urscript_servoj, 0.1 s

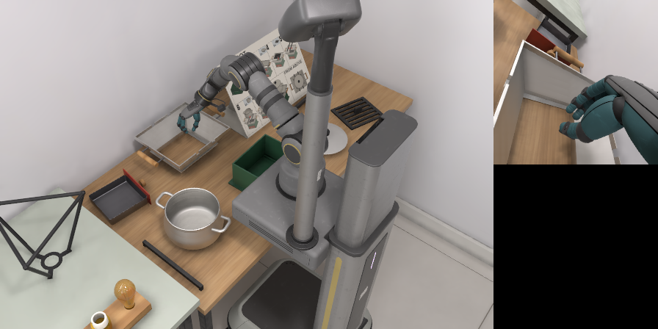R joints 4 55 -18 83 71 57 -122, 558 -25 126, 3 6 -100, 50 86 6, 14, tips 13 26 105, 18 53 105, 3 53 105. Torso joints 577. Base. Camera -501 910 1396, 45 -53 -72, -76 -64 0
servoj([0.0625, 0.9587, -0.3163, 1.4454, 1.2475, 1.0033, -2.1267])
rq_move(210)
set_thumb([0.013, 0.026, 0.105])
set_index([0.018, 0.053, 0.105])
set_middle([0.003, 0.053, 0.105])
set_torso([0.577])
set_base([0.000, 0.000, 0.0000])

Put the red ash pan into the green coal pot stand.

servoj([0.0712, 0.9857, -0.3031, 1.4405, 1.2627, 0.9856, -2.1549])
set_middle([0.003, 0.053, 0.106])
set_base([0.000, 0.000, -0.0001])
